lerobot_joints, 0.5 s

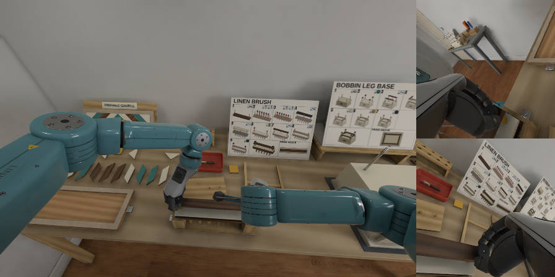R joints 62 29 -88 125 24 -112 114, 388 -119 919, 0 1 -100, 88 -47 0, 19, tips 12 30 123, 22 63 125, 4 64 125. L joints 86 13 -106 78 108 -100 -141, 391 114 920, 0 0 -100, 90 -44 0, 18, tips 20 -30 124, 21 -65 125, 4 -62 124. Torso joints 361. Base. Camera 134 5 1423, 74 4 -67, 5 -100 0
{"right_j1.pos": 61.5, "right_j2.pos": 29.5, "right_j3.pos": -88.1, "right_j4.pos": 124.9, "right_j5.pos": 24.4, "right_j6.pos": -111.9, "right_j7.pos": 114.2, "right_grip.pos": 20, "right_thumb_x.pos": 12.1, "right_thumb_y.pos": 29.5, "right_thumb_z.pos": 123.5, "right_index_x.pos": 22.5, "right_index_y.pos": 62.7, "right_index_z.pos": 124.7, "right_middle_x.pos": 3.7, "right_middle_y.pos": 64.5, "right_middle_z.pos": 124.7, "left_j1.pos": 86.4, "left_j2.pos": 13.3, "left_j3.pos": -105.8, "left_j4.pos": 77.9, "left_j5.pos": 108.4, "left_j6.pos": -100.2, "left_j7.pos": -141.3, "left_grip.pos": 19, "left_thumb_x.pos": 19.9, "left_thumb_y.pos": -29.9, "left_thumb_z.pos": 124.0, "left_index_x.pos": 20.9, "left_index_y.pos": -64.6, "left_index_z.pos": 125.5, "left_middle_x.pos": 3.8, "left_middle_y.pos": -62.1, "left_middle_z.pos": 124.2, "t1.pos": 361.1, "forward.pos": 0.0, "left.pos": 0.0, "turn_left.pos": 0.0}

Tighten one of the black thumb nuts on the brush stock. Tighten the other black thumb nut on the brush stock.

{"right_j1.pos": 61.6, "right_j2.pos": 29.8, "right_j3.pos": -88.3, "right_j4.pos": 125.2, "right_j5.pos": 24.2, "right_j6.pos": -111.3, "right_j7.pos": 113.7, "right_grip.pos": 4, "right_thumb_x.pos": 17.6, "right_thumb_y.pos": 38.6, "right_thumb_z.pos": 121.4, "right_index_x.pos": 20.9, "right_index_y.pos": 57.2, "right_index_z.pos": 123.2, "right_middle_x.pos": 4.1, "right_middle_y.pos": 61.1, "right_middle_z.pos": 123.7, "left_j1.pos": 86.4, "left_j2.pos": 13.2, "left_j3.pos": -105.8, "left_j4.pos": 77.9, "left_j5.pos": 108.4, "left_j6.pos": -100.2, "left_j7.pos": -141.5, "left_grip.pos": 3, "left_thumb_x.pos": 10.7, "left_thumb_y.pos": -45.9, "left_thumb_z.pos": 119.0, "left_index_x.pos": 20.5, "left_index_y.pos": -51.1, "left_index_z.pos": 121.4, "left_middle_x.pos": 4.2, "left_middle_y.pos": -59.0, "left_middle_z.pos": 123.2, "t1.pos": 361.1, "forward.pos": 0.0, "left.pos": 0.1, "turn_left.pos": 0.0}
